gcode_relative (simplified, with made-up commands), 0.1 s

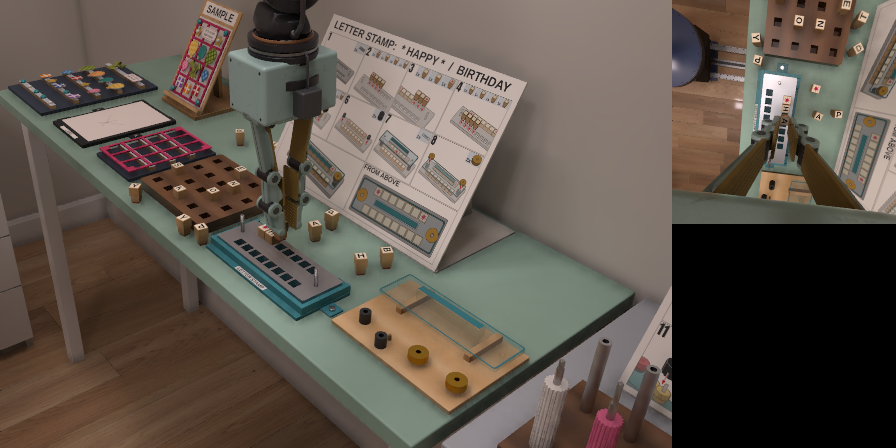R 818 -220 83, 0 0 -100, 100 0 0, 16. Camera 269 -940 615, 57 64 -52, 76 -65 4

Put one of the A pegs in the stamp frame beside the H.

G91 G1 X0.0 Y0.1 Z-5.9 A0.0 B0.0 C0.0 S11.6
